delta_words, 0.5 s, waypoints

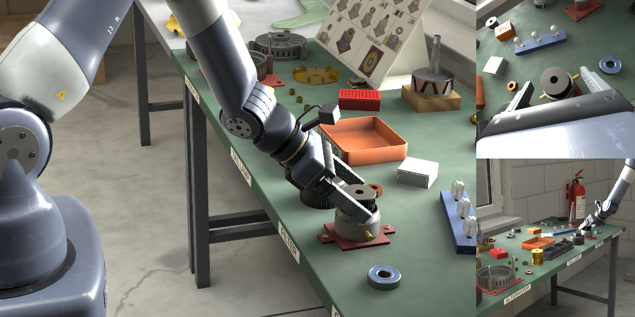R 183 580 1083, 76 65 -2, -4 1 -100, 96. Camera 649, 0 43 90, 100 0 0

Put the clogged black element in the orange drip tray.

R right 2 away 2 tipaway 0 close 40
